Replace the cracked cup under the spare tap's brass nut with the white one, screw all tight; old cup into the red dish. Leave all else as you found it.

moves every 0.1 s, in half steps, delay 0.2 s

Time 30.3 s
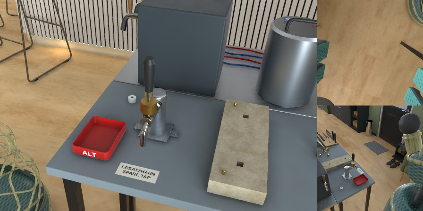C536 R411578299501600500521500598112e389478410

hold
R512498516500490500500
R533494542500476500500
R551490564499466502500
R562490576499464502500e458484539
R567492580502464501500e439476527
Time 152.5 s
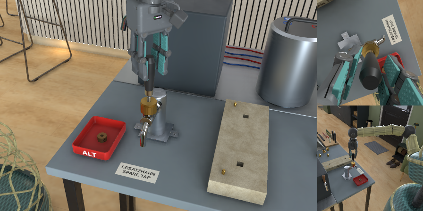C536 R497587408500600500422500438035e408522327

R500502500497394501500e516540484
R499500502497394501500
R499500502500396500500e514536488
R500500500500422500500
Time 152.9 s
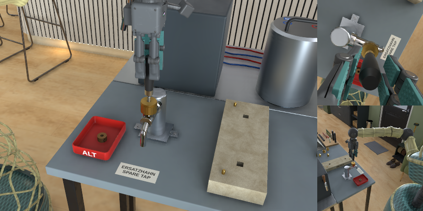C536 R497587408500600500491500400035e411530323

R500500500500464500500
hold
R499500502500500500464
hold
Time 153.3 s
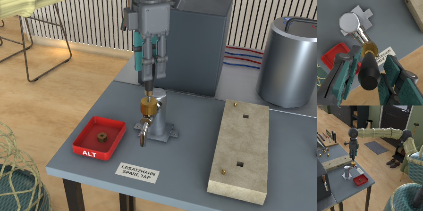C536 R497587408500600500536500407035e413535321

R500500500
hold
hold
R499500502500528500500
R499500502500570500500e493480508
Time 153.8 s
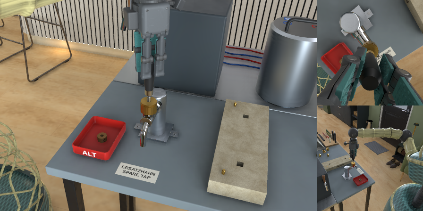C536 R497587408500600500536500407022e413535321

R499500502500596500500
R499500502502604501500e488468513
R499500502502606501500
R499500502502608501500e487464515
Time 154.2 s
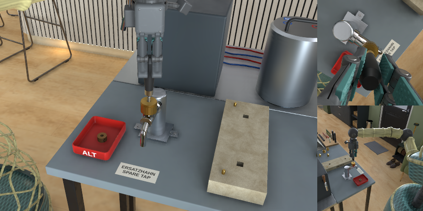C536 R497587408500600500493500400022e411531323

R499500502500610500500
R499498502500610500500e485460520
R499498502500612500500
R501498503500612500500e483458526
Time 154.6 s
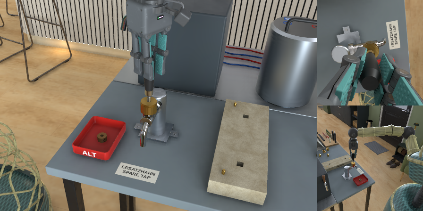C536 R497587408500600500423500436022e408523326

R501498503500610500500
R501498503500610500500e483456533
R501498503498610499500
R501498503500610500500e483452541
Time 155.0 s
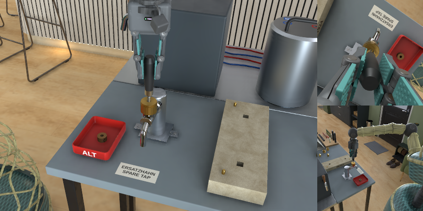C536 R497587408500600501401500513022e405514332

R501498503500610500500
R501498503500610500500e482452549
R501498503500612500500
R501498503500612500500e482452557
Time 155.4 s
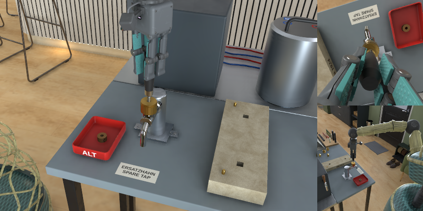C536 R497587408500600501443499582022e400504340

R501498503500610500500
R501498503500610500500e483456566
R501498503500610500500
R502498501500610500500e483458579
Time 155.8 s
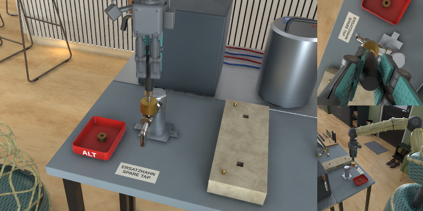C536 R497587408500600501522499598022e396494352

R502498501499610502500
R502498501499610502500e487464588
R500498500497610501500e486468590
R500498500497612501500
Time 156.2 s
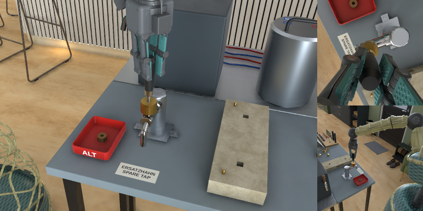C536 R497587408500600501587499550022e392485368

R500498500497612501500e491478602
R500498500498610499500
R500498500500610500500e493488601
R500498500500610500500
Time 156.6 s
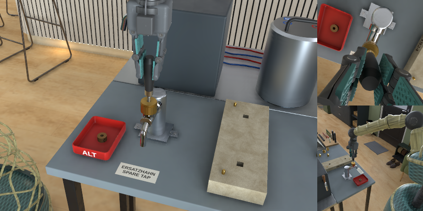C536 R498587408500600501595500470022e390479387

R500498500497610501500e498500604
R500498500497610501500
R500498500498590499500
R500498500498546499500
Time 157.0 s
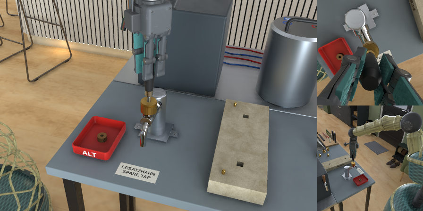C536 R498587408500600501542501409022e389477409

hold
hold
R500498500498500499513
hold
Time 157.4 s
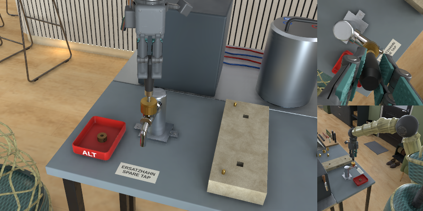C536 R498587408500600501502501400022e389479420

hold
hold
R500500500499494502500
R498500499499458502500e499494458
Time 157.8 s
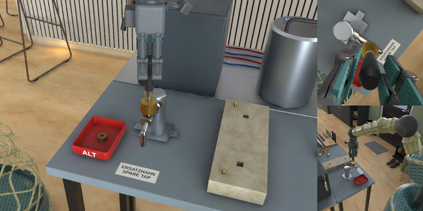C536 R498587408501600500502500400035e388479421

R500500500500416500500
R501500498500394500500e498492399
R500500500500388500500
R499500502500388500500
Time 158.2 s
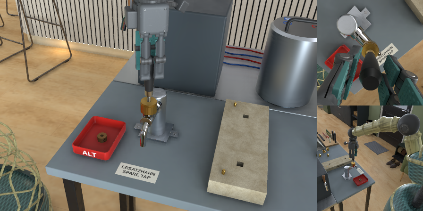C536 R498587408500600500533500406035e388478412

R499500502500390500500e505510397
R500500500500390500500
R500500500500390500500e511522401
R499500502499390502500
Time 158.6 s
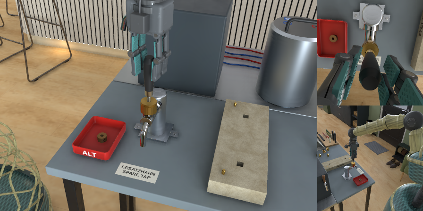C536 R498587408500600500592500461035e389478391

R499498502499390502500e516532409
R500500500499390502500
R501500498500390500500e516540415
R500500500500390500500
